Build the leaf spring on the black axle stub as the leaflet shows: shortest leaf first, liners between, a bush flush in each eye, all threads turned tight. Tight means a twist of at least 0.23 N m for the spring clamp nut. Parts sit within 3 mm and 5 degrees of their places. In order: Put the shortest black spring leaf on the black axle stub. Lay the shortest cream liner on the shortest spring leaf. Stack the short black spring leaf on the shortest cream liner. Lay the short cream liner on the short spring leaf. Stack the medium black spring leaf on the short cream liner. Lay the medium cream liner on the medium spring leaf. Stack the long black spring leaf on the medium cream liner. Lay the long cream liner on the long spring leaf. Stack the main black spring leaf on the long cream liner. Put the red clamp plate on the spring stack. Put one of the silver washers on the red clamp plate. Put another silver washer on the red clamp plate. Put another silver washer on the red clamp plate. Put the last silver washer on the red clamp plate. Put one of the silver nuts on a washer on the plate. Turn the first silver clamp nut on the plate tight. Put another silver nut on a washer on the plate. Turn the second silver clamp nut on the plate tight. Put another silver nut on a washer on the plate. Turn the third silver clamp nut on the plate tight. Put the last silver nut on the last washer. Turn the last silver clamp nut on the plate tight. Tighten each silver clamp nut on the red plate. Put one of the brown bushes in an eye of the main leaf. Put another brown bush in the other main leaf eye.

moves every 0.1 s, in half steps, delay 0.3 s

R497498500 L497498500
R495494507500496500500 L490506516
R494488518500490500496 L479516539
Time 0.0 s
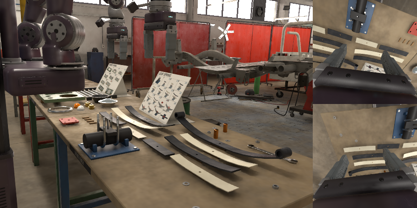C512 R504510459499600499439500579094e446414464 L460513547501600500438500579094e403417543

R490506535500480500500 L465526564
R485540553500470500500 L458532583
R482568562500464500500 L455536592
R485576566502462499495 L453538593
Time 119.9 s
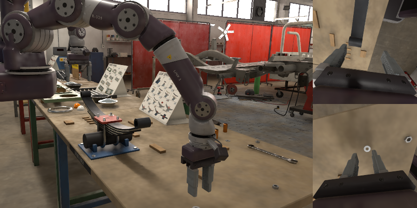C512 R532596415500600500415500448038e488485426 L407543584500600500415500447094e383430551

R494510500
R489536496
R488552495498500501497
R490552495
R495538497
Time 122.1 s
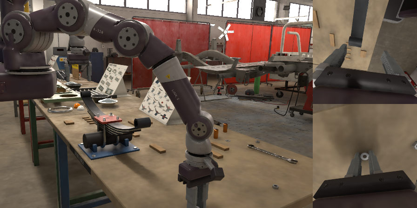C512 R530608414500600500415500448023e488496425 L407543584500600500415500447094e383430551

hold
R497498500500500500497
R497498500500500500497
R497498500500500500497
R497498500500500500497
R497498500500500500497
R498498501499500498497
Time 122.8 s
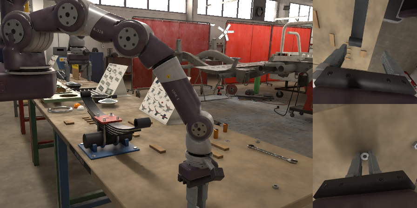C512 R530608414500600500415500448021e488496425 L407543584500600500415500447094e383430551

R498498501499500498497
R497484500500500500497
R496458501500500500497
R488428513
R474408531
R458406546
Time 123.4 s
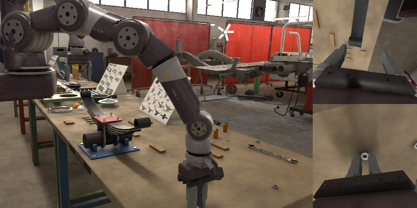C512 R530607414500600500415500448021e488495425 L407543584500600500415500447094e383430551

R449414560
R444420567
R442422568
R442422568
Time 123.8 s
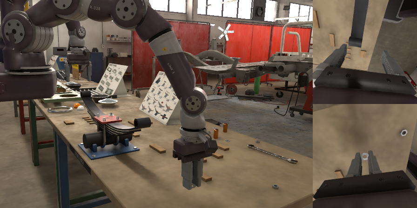C512 R526591420501600499415501448021e485476428 L407543584500600500415500447094e383430551

R441422569
R439422568
R441422566
R439426571
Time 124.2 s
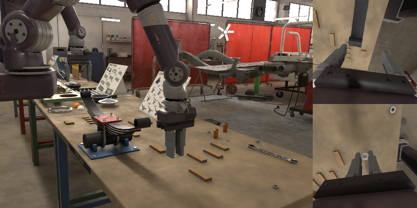C512 R514573435501600499415501448021e475453440 L407543584500600500415500447094e383430551

R438432575
R433446579503500503500
R428466582
R425488588
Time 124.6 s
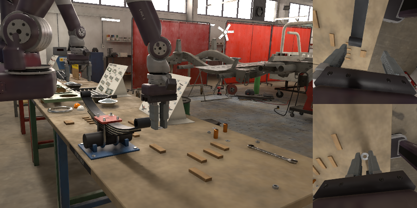C512 R502558449501600499415501448021e463439448 L407543584500600500415500447094e383430551

R425502591
R425512591
R425520588
R427524587
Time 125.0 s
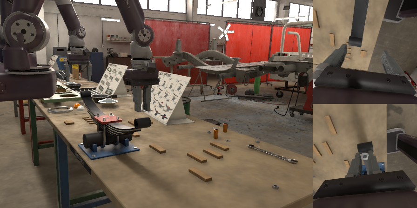C512 R490552464501600499415500448021e455434455 L407543584500600500415500447094e383430551

R425528588
R425528588503498503497
R425528585503498503497
R425530588
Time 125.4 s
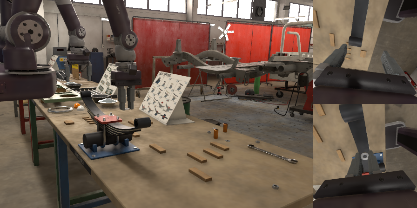C512 R473556485501600499415500448021e448436470 L407543584500600500415500447094e383430551

R425528588
R433528576
R450530556
R469526534
